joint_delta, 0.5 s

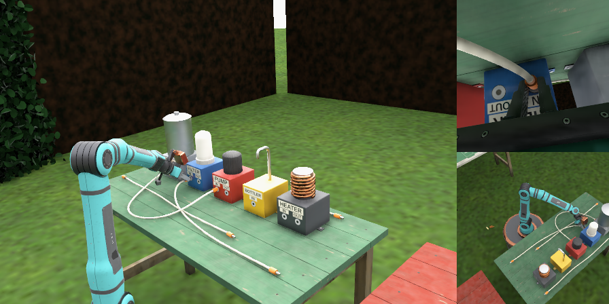R joints -26 1 115 -54 33 75, 739 217 59, 74 -13 -66, 18 98 0, 16. Camera -645 -1195 882, 73 59 -33, 61 -79 -7

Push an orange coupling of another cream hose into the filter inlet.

R514520480502489489484
